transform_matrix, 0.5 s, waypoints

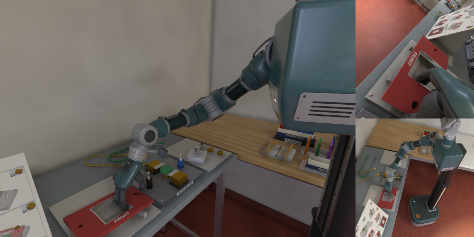R 492 27 24, -5 -13 -99, 39 91 -14, 52, tips 14 11 124, 23 81 125, 6 75 124, -10 42 56, -22 42 51. Base. Camera 185 488 477, 29 -91 -31, -95 -30 -1
matrix: -0.918 0.393 -0.055 0.492 0.397 0.909 -0.126 0.027 0.000 -0.138 -0.990 0.024; gripper: 0.052; thumb: 0.014 0.011 0.124; index: 0.023 0.081 0.125; middle: 0.006 0.075 0.124; ring: -0.010 0.042 0.056; little: -0.022 0.042 0.051
base: 0.000 0.000 0.000

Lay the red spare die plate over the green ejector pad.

matrix: -0.916 0.398 -0.047 0.487 0.401 0.909 -0.115 0.013 -0.003 -0.124 -0.992 0.071; gripper: 0.037; thumb: 0.019 0.057 0.110; index: 0.022 0.056 0.120; middle: 0.005 0.060 0.119; ring: -0.010 0.041 0.057; little: -0.021 0.042 0.051
base: 0.000 -0.001 0.000
